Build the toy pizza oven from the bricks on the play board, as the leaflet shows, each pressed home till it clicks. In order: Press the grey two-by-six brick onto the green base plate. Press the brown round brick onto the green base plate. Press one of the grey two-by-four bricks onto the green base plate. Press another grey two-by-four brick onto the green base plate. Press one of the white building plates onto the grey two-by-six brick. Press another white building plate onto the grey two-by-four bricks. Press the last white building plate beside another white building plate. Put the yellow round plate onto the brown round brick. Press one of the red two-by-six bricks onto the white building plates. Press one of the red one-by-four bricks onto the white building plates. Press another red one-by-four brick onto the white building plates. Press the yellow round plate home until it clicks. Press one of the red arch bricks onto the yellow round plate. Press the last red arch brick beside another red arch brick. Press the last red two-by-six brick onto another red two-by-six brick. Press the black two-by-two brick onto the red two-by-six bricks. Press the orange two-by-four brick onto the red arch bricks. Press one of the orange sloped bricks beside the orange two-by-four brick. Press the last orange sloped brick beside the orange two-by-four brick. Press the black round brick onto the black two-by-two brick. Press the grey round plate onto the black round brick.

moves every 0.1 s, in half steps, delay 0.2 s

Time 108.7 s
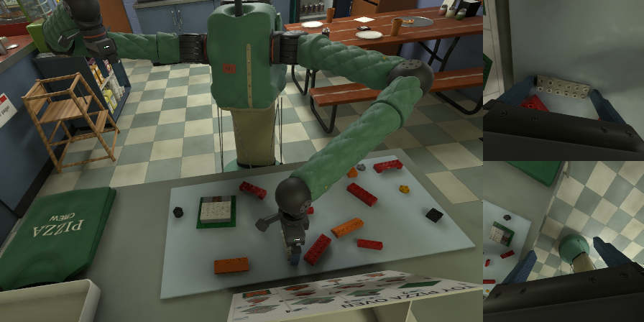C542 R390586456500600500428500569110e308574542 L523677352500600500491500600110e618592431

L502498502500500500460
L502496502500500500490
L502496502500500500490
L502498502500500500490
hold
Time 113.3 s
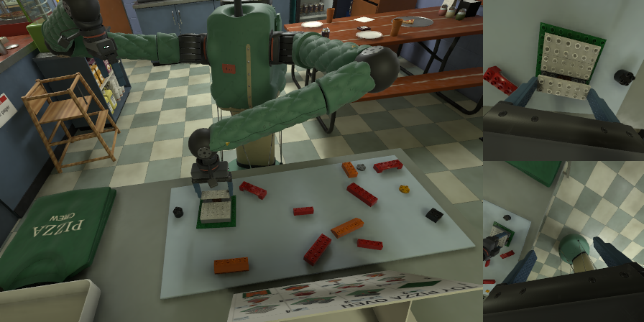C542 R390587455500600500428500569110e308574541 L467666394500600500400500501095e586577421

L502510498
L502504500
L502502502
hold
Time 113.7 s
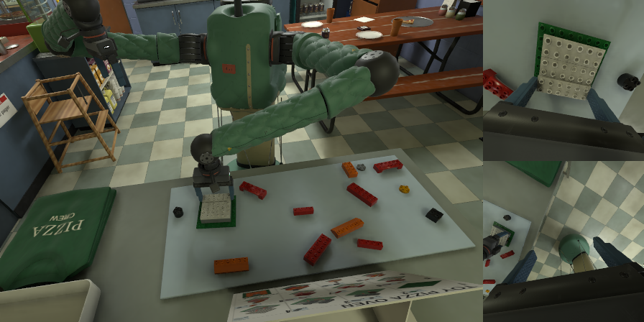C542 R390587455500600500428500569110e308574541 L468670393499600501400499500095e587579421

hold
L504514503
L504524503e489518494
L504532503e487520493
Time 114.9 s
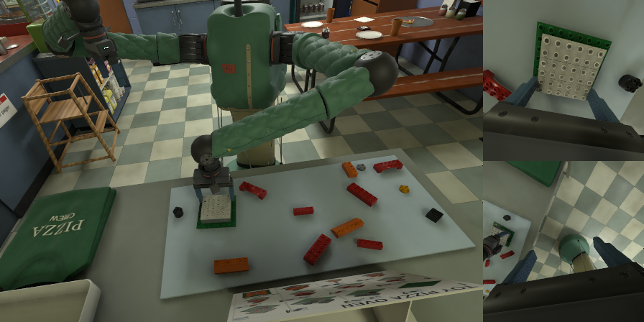C542 R390587455500600500428500569110e308574541 L467671393500600500400500500095e586580421

hold
hold
hold
L502496500500500502510
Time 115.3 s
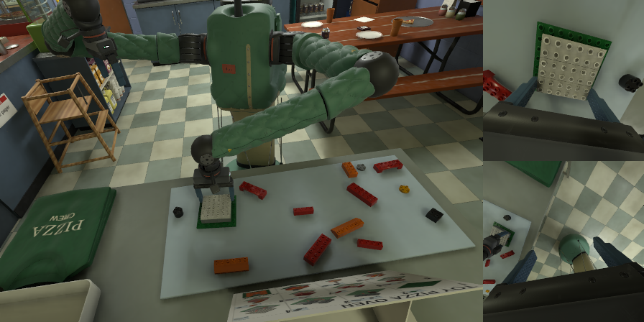C542 R390586455500600500428500569110e308574541 L468671394500600500400500500095e587580421

hold
hold
L502498502
hold
hold
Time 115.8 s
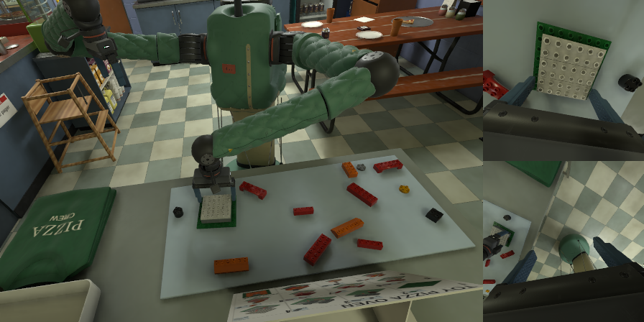C542 R390586455500600500428500569110e308574541 L468671393499600500400499500105e587580421

hold
L504476503500502500500
L510456502500506500500e500486502
L534446502500514500500e524476511
L566452505500520500460
L595464502500524500460
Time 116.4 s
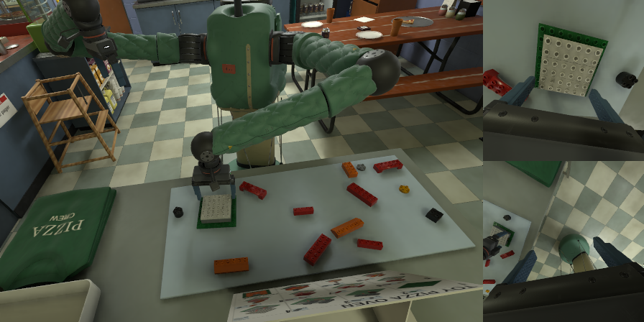C542 R390587455500600500428500569110e308574541 L468668394499600501400499501105e588578421

L607480502500526500460
L616490502500528498465e587512533
L615496504500528498500e588506539
L613498505500528500500e584514540
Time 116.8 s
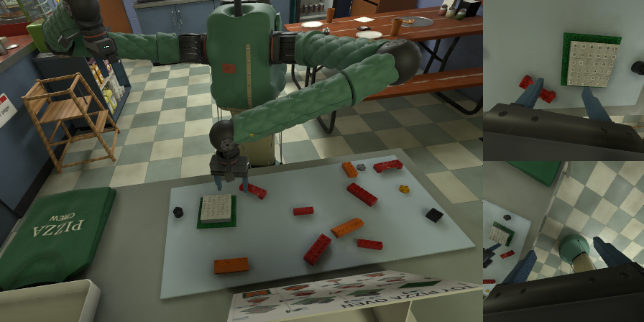C542 R390586456500600500428500569110e308574541 L485660394499600500402499518065e605576427

L611500505500528500500e587518545
L615500504500528498500e586520549
L617502504500528498500e582520552
L616502502500528500500e581520556
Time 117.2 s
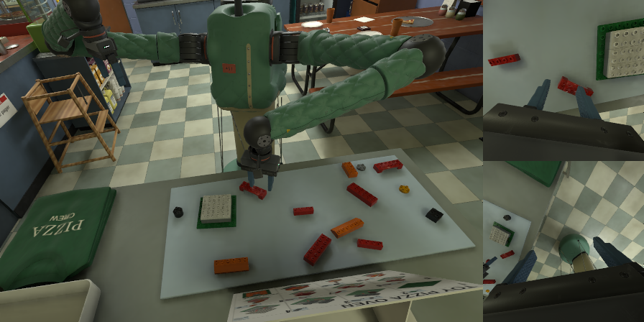C542 R390586456500600500428500569110e308574542 L506660394499600500407499536051e625577437

L615504504500528500500e575522557
L615504504500528498500e572526559
L615504504500528498500e570526562
L613504503498528500500e563524563
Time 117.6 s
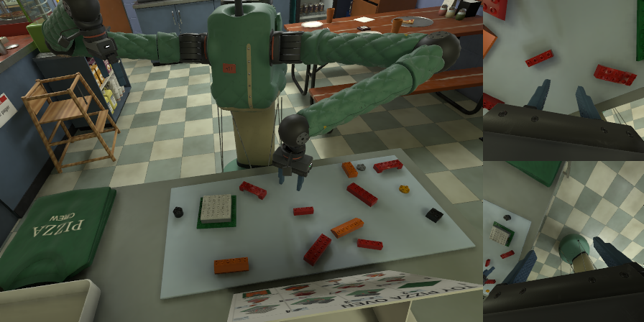C542 R390586455500600500428500569110e308574542 L530660395499600500416499554051e644581451

L615506504498528500500e563526567
L615506504500528500500e557526566
L613506503500526498500e549526562
L613506503500524498500e547524564
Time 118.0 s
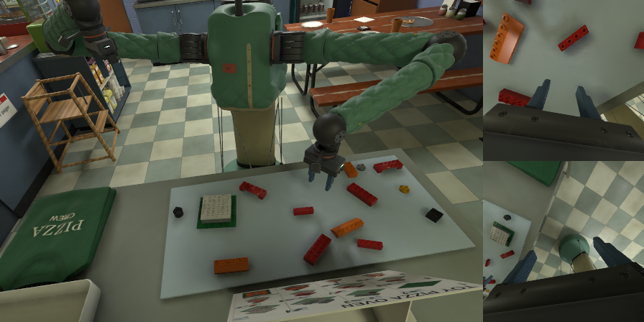C542 R390586455500600500428500569110e308574541 L553662395500600500429500570051e660586466

L613506503498520500500e543524565
L613506505500512500500
L613506505
L613506503
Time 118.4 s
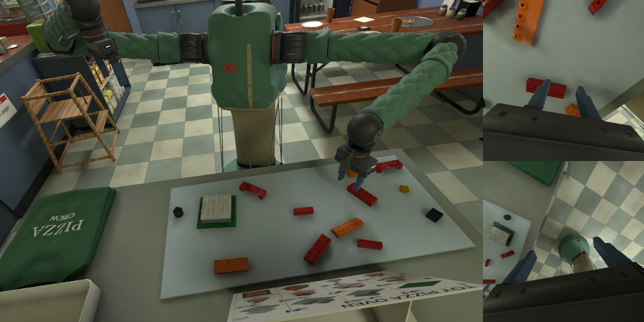C542 R391586455500600500428500569110e308574541 L580664396500600500444500583051e672592482

L611508505
L613510505
L609510505
L593508503
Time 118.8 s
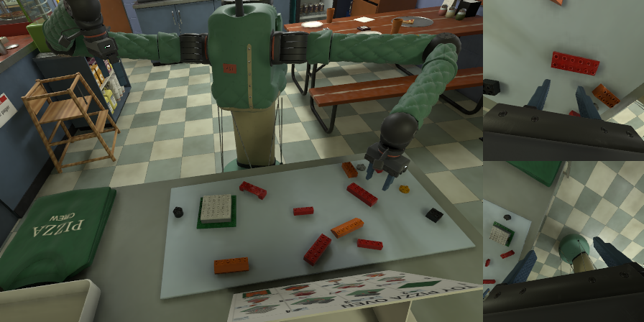C542 R391586455500600500428500569110e308574541 L604666396499600500446499584051e679598497

L573506504
L548504503
L530504502
L514502501
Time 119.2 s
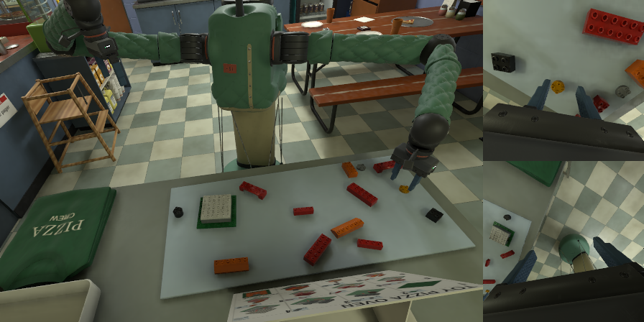C542 R391586455500600500428500569110e308574541 L624669397499600500446499584051e684603508

L504500501
hold
hold
hold
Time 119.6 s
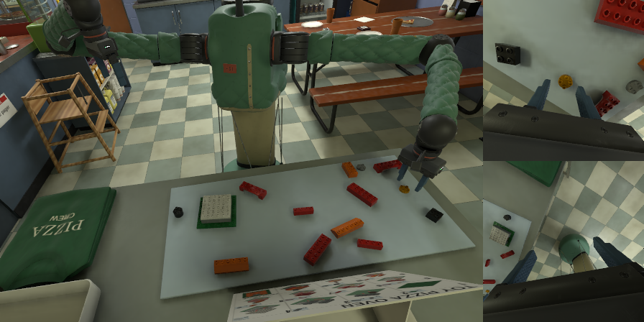C542 R391586455500600500428500569110e308574541 L628670397500600500446500584051e684603510

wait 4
L495496503
hold
hold
hold
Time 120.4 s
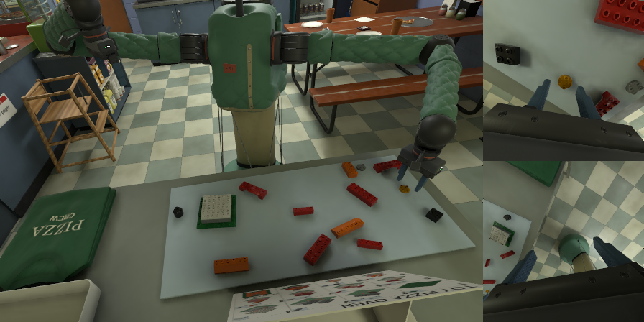C542 R391586455500600500428500569110e308574541 L628670397500600500446500584051e684603510

L497498504
L495502507
L495508507
L497512506
L497516504498500500500
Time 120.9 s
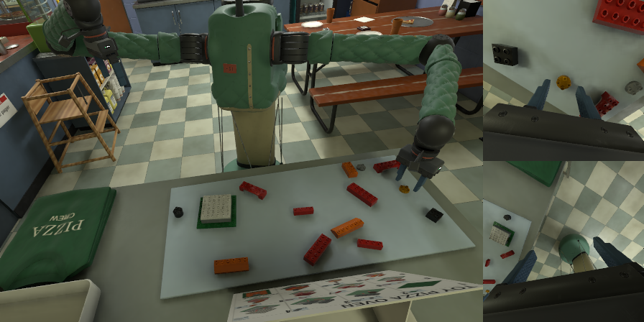C542 R391586455500600500428500569110e308574541 L627671397500600500446500584051e684603510

L497520504
L499516504
L500508502
hold
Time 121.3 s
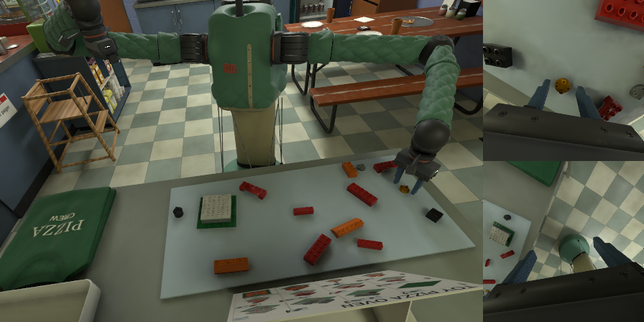C542 R391586455500600500428500569110e308574541 L627675398500600500446500584051e684604510

L498498502
L498496502500500500460
L498496502500500500460
L500496502500500500460
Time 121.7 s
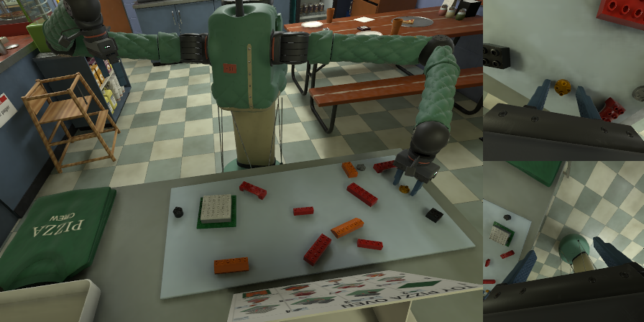C542 R391586455500600500428500569110e308574541 L627676397500600499446500584051e684604510

L500496502500500500490
L500496502500498500490
L498496502500500498490
hold
L499496504500500500500
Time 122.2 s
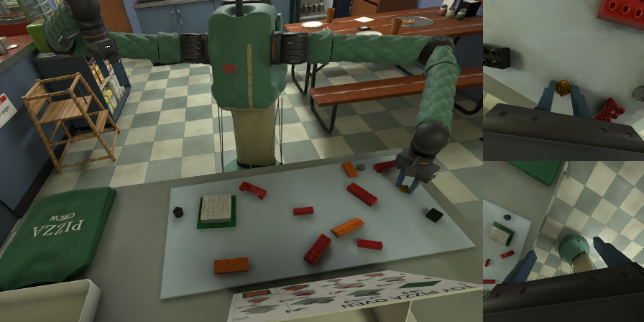C542 R391586455500600500428500569110e308574541 L627676397500600500445500584031e684604510

L499496504
hold
hold
hold
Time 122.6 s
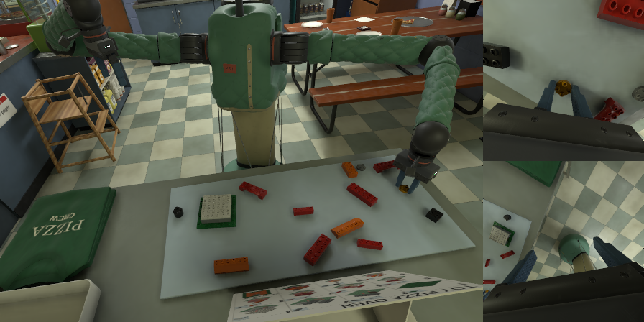C542 R391586455500600500428500569110e308574541 L627676398500600500445500584031e684604510

L485484501
L467470500
L441464501498498500500e485480462
L418466501500496500500e479476449
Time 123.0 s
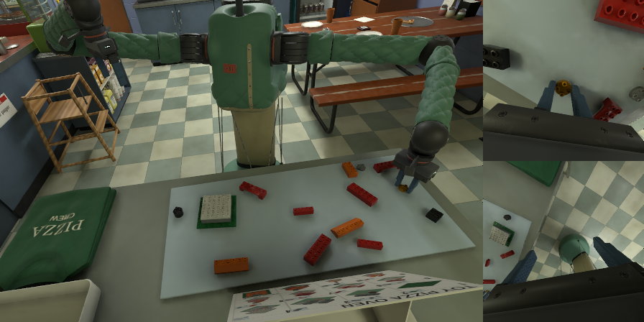C542 R391586455500600500428500569110e308574541 L625675397500600500445500584031e684604509

L402472500500494500500e475474436
L394478500500494500500e471476429
L390478499500494500500e466468424
L390480499500494500500
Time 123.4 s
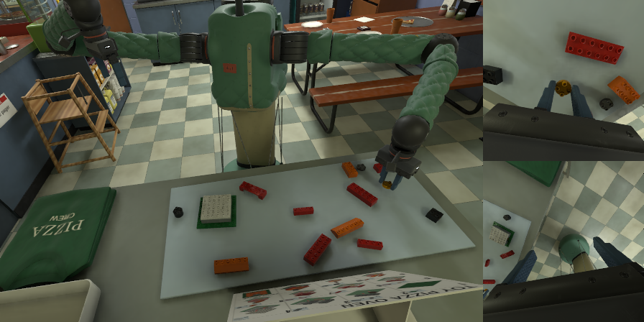C542 R390587455500600500428500569110e308574541 L608669397501600500443501582031e681600502

L390482499500494502500
L388484501500494502500
L390488501500494500500e447470415
L390488499500494500500e445468416
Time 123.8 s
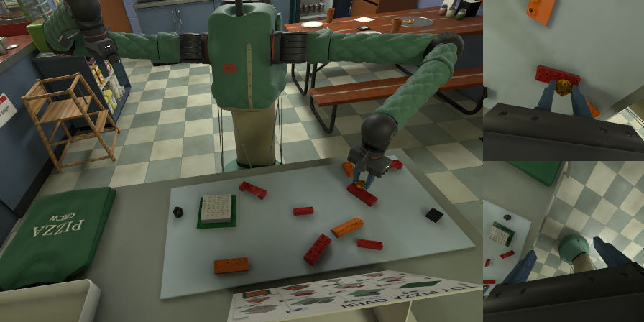C542 R391586455500600500428500569110e308574541 L588666396501600499440501580031e675594488

L388488499e439470415
L388490499500496502500e435472416
L390488499500494502500
L390490499500494500500
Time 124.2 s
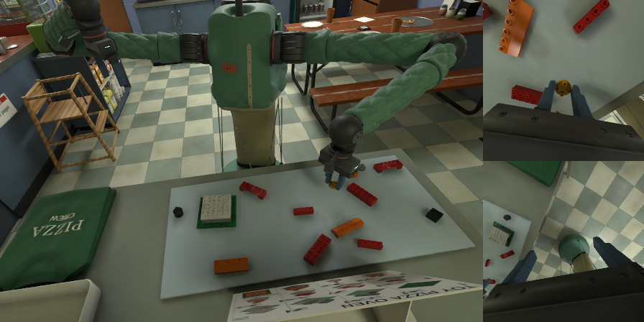C542 R390586455500600500428500569110e308574541 L562664396501600500436501577031e664588472

L392492500500494500500
L388492499500494502500e417480421
L392494500500494502500e416480427
L390492499500494500500e406484425
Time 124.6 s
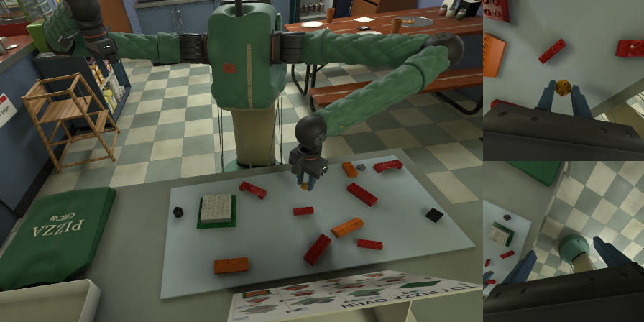C542 R390586455500600500428500569110e308574541 L539663395501600500433501574031e650584456

L392494500500496500500e409488432
L390494499500496502500e406492435
L390496499e404494439
L394498500e401498442
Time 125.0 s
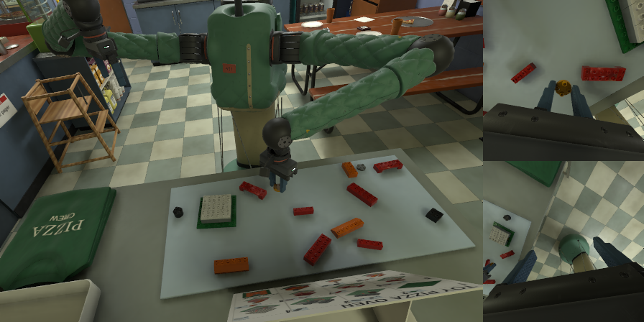C542 R390587455500600500428500569110e308574541 L516662395501600500430500571031e633579442

L392498500e398498446
L392498500e394500449
L394500498e393508453
L396502499e392512457
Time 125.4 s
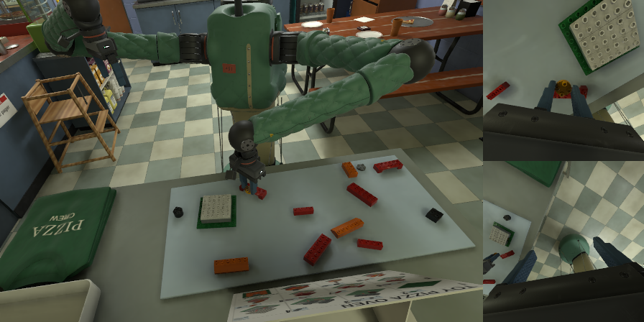C542 R390586455500600500428500569110e308574541 L496662394500600500429500571031e613577431

L413506500e409514466
L431506501e425512476
L453504501
L473504501
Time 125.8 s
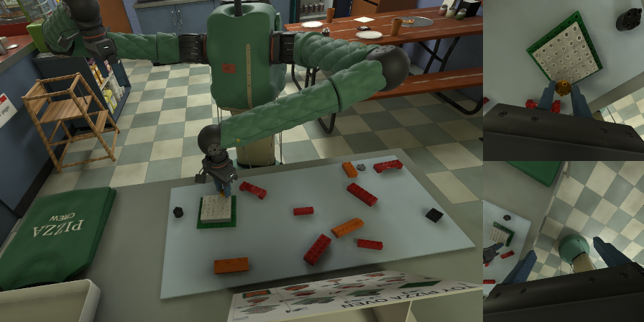C542 R390587455500600500428500569110e308574541 L473663394501600500429500571031e594577423

L490504500
L498502502
L500500502
hold
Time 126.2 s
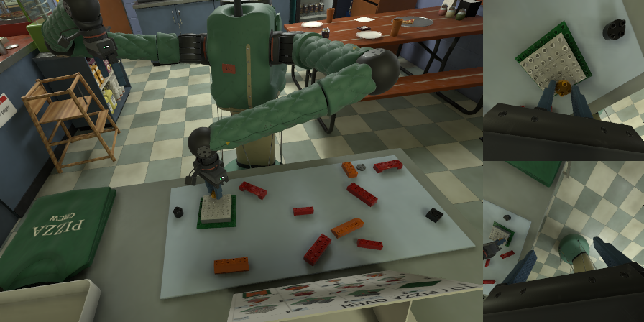C542 R390586455500600500428500569110e308574541 L467665394500600500429500571031e587578421

hold
hold
hold
hold
L504498501
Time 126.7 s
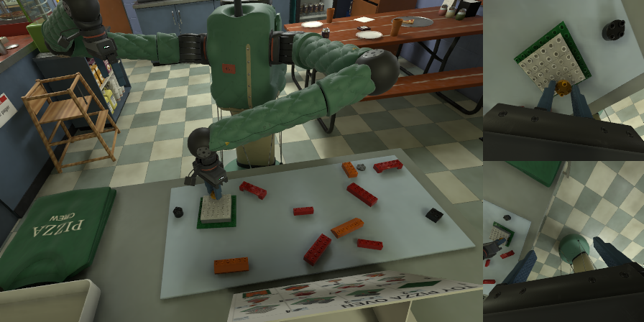C542 R390587455500600500428500569110e308574541 L467665394500600500430500571031e587579421

L506498501
L506498501
hold
hold
L504504501502500500500
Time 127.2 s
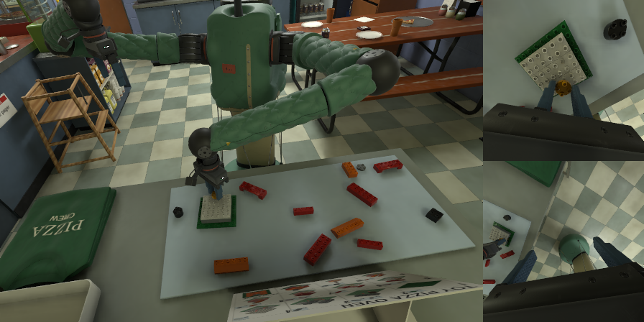C542 R390587455500600500428500569110e308574541 L467665394500600500430500571031e587579421

L506508501504498501500
L504510501
L502506500
L502504502
L504502503
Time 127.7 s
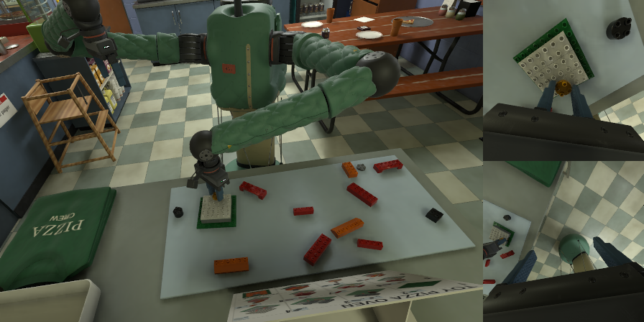C542 R390587455500600500428500569110e308574541 L468667393500600502429499570031e588580421

hold
hold
L504508503
L502516502
